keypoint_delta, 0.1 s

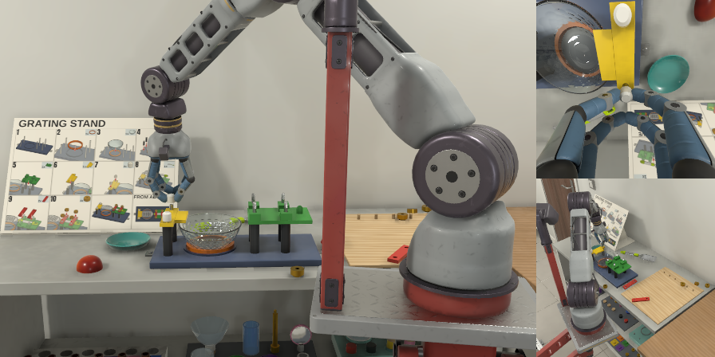R -214 318 1239, -1 99 17, -100 0 -5, 10, tips 19 -12 146, 18 14 145, -18 4 143, -18 -6 143. Base. Camera 1281, 0 22 97, 100 0 0

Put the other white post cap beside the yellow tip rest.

R500502500490500499510500501t500523487i500466481m500475483r500526483 B500500500
